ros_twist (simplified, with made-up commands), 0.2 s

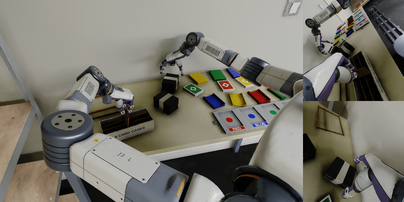R 741 -323 85, 0 0 -100, 86 52 0, 96, tips 15 -12 123, 24 106 124, 7 106 125, -10 40 66, -22 40 59. L 624 67 106, 3 0 -100, 20 98 1, 0, tips 15 -42 124, 16 -54 125, 7 -45 63, -10 -43 56, -22 -42 50. Base. Camera 69 378 671, 60 -49 -63, -65 -76 -3

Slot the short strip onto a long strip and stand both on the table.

right_twist: {linear: {x: 0.000, y: 0.000, z: 0.000}, angular: {x: 0.00, y: 0.00, z: 0.00}}
right_gripper: {position: 0.096}
right_thumb: {thumb_x: 0.000, thumb_y: 0.000, thumb_z: 0.000}
right_index: {index_x: 0.000, index_y: 0.000, index_z: 0.000}
right_middle: {middle_x: 0.000, middle_y: 0.000, middle_z: 0.000}
right_ring: {ring_x: 0.000, ring_y: 0.000, ring_z: 0.000}
right_little: {little_x: 0.000, little_y: 0.000, little_z: 0.000}
left_twist: {linear: {x: 0.002, y: 0.003, z: -0.029}, angular: {x: -0.10, y: -0.01, z: 0.10}}
left_gripper: {position: 0.000}
left_thumb: {thumb_x: 0.005, thumb_y: 0.004, thumb_z: 0.004}
left_index: {index_x: 0.000, index_y: 0.000, index_z: 0.000}
left_middle: {middle_x: 0.000, middle_y: 0.000, middle_z: 0.000}
left_ring: {ring_x: 0.000, ring_y: 0.000, ring_z: 0.000}
left_little: {little_x: 0.000, little_y: 0.000, little_z: 0.000}
cmd_vel: {linear: {x: 0.000, y: 0.000}, angular: {z: 0.00}}
